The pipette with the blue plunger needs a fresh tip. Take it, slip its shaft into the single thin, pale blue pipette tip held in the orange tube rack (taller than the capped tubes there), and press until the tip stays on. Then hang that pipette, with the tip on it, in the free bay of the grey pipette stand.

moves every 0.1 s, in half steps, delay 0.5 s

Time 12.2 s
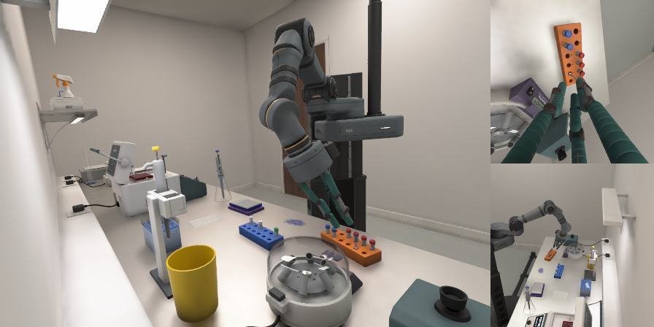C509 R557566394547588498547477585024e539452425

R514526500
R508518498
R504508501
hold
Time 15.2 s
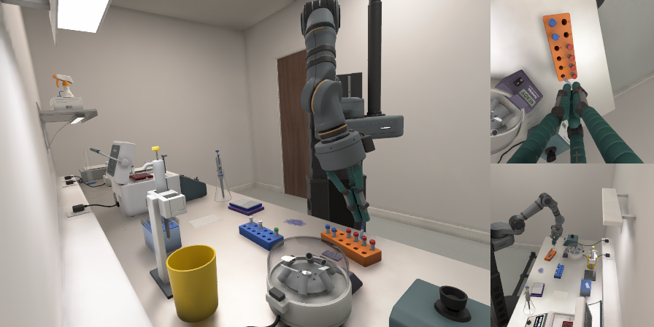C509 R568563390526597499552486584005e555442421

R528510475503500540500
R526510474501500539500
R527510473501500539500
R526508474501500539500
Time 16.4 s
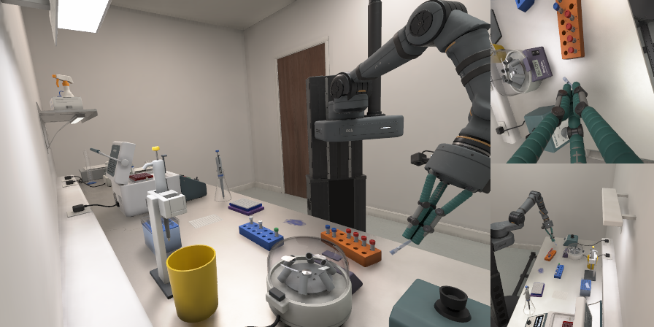C509 R588570374445584502545527585005e614456402

R509546494499498516500
R505554496
R501550498499500502500
R500540500
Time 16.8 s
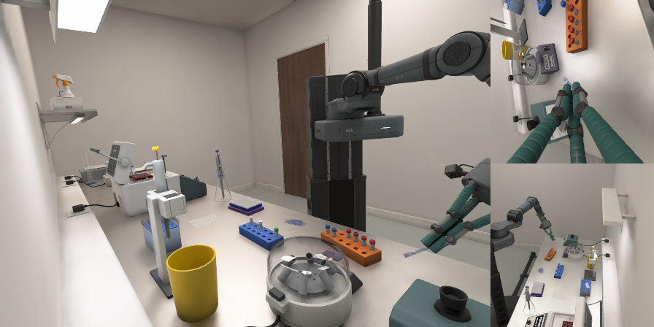C509 R594572368425567504537536586005e631475399

R501526498
R501514498
hold
hold
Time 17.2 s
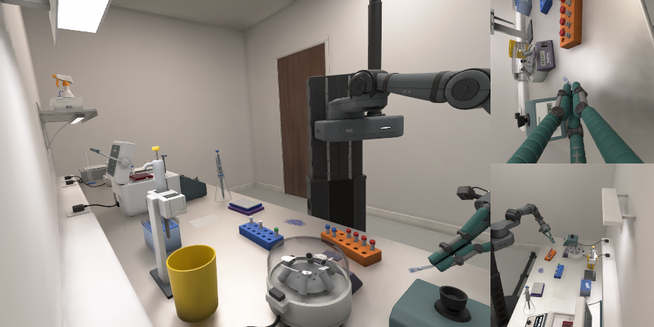C509 R596582367419558504533540586005e638494400

hold
hold
R498502499500498500516
hold
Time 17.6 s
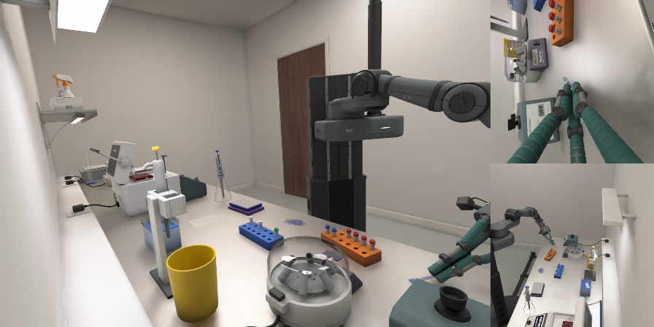C509 R596587367419559504533540585005e638502401

hold
hold
hold
hold
hold
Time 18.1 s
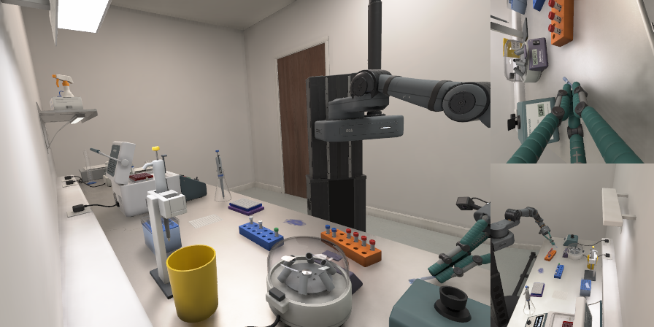C509 R596587367419559503533540585005e638501401

hold
hold
hold
hold
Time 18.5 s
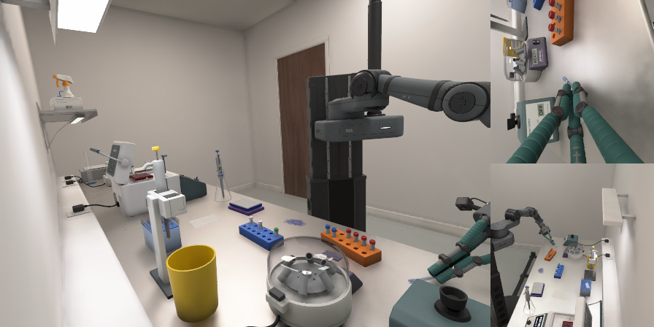C509 R596587367419559503532540586008e638501401

hold
R500498500
R500486500
R500472500
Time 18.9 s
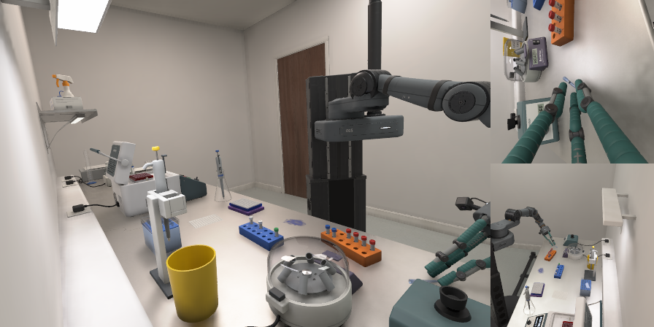C509 R596587367419559503532540586021e638501401

R498464503501504496500
R496466502499510490500
R493476500496516483500
R492490502496520476500
R491498503496522473500
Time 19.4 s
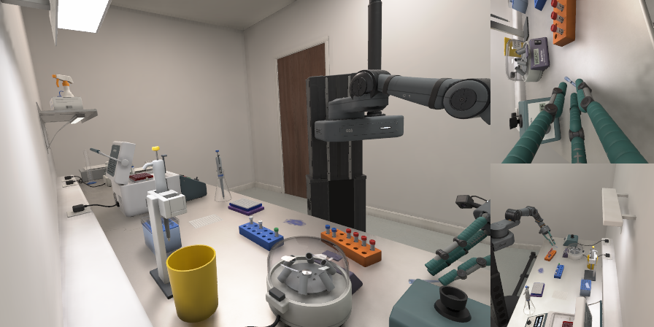C509 R596585367419559503532540586022e638500401

R489500502494524472500
R490500501494524472500
R490500501495524471500
R492500502495524471500
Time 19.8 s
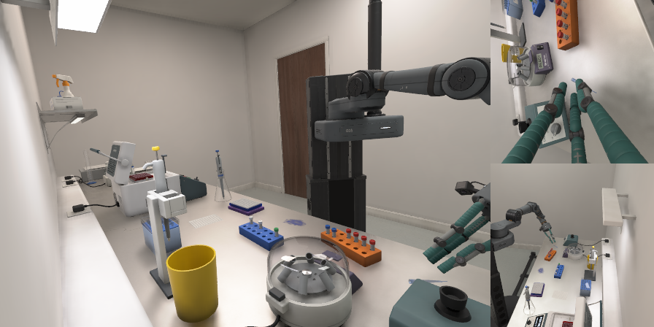C509 R595579367426566508543538582022e635488398

R490500501495524471500
R490500501495524471500
R490498501492524471500
R492498502494524472500
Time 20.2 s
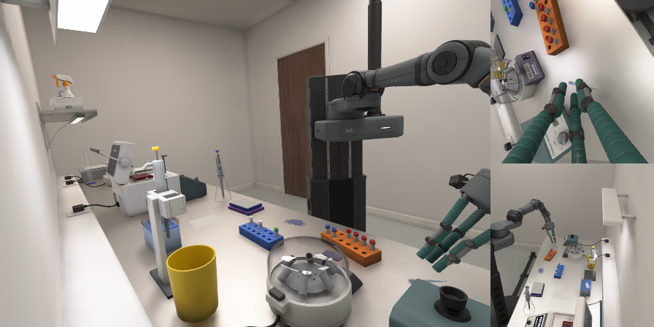C509 R593579367443581517564530571022e623479396

R493498500495522471500
R491500499495522471500
R490500501495524471500
R491498499492524471500
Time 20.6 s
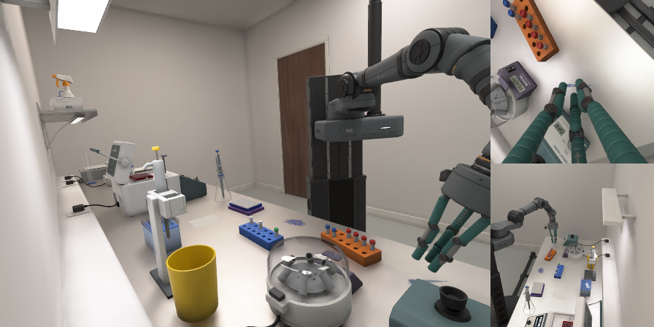C509 R591579368466591522581517557022e610472394

R491496499492524471500
R492498502495524471500
R491498499495524471500
R491498499495524471500
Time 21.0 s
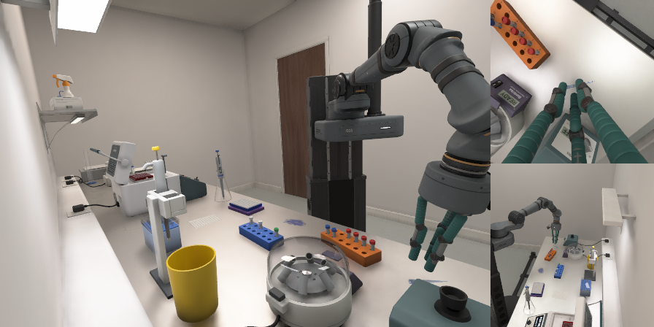C509 R589579368487597522590503544022e597468395

R490498501495522471500
R490498501495524471500
R491498499494524472500
R493500500494522472500
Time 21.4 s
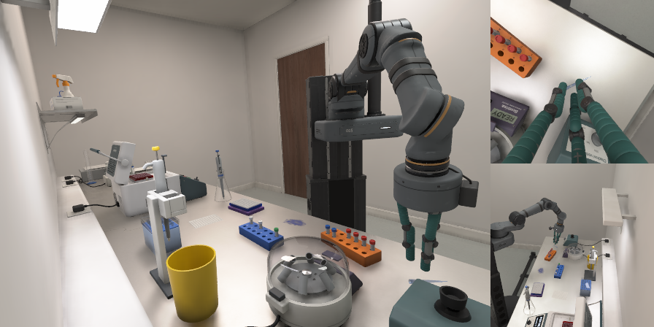C509 R587578368514597517595482524022e583465397

R493502500495520475500
R494512498496516481500
R496524499497510486500
R498530499497506493500
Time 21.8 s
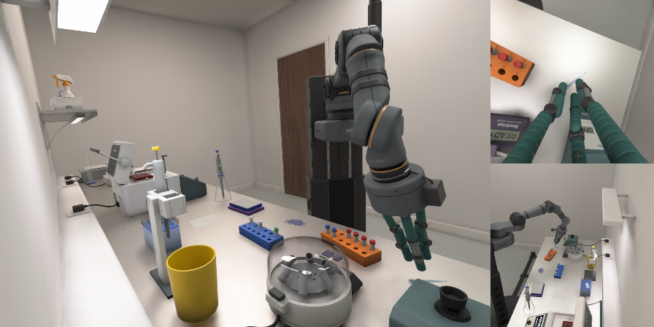C509 R585578367537592509592462508022e569467400

R500528500
R500516500
R500506500500500500500
hold
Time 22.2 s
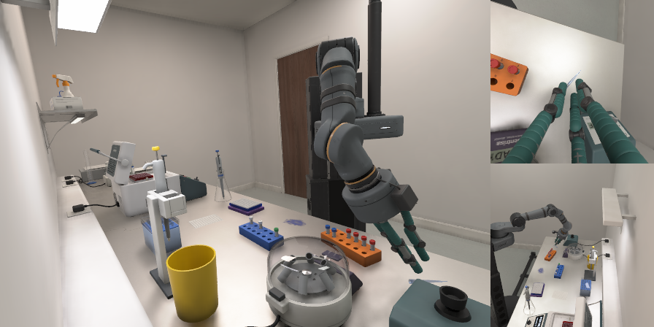C509 R584579367552586501586449499022e559471403

hold
hold
R500502500500498500500
R502508501
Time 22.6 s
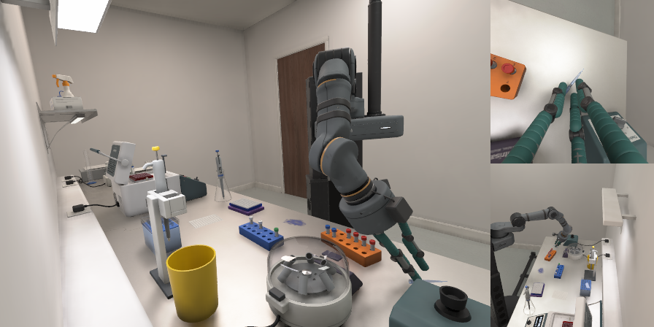C509 R584584367554584498584446497022e557476403

R502510501500498500500
R501510498
R500510500
R500510500
R498510499
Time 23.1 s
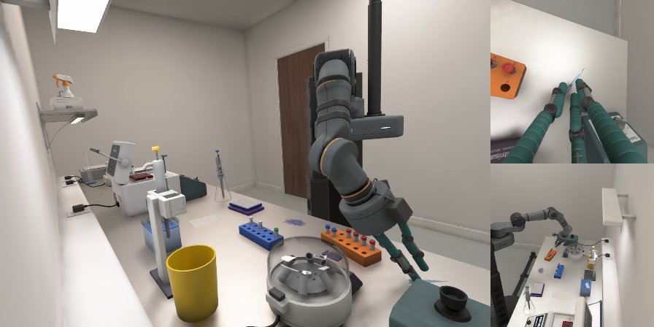C509 R584585367554584499584446497022e557477403

R500510500
R500500500
hold
hold
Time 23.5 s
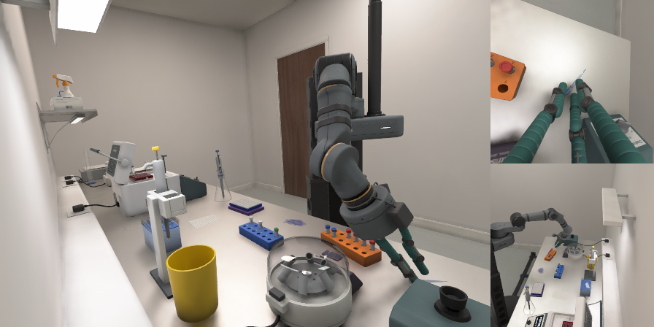C509 R584587367554584499584446498022e557479403

hold
hold
hold
R500502500
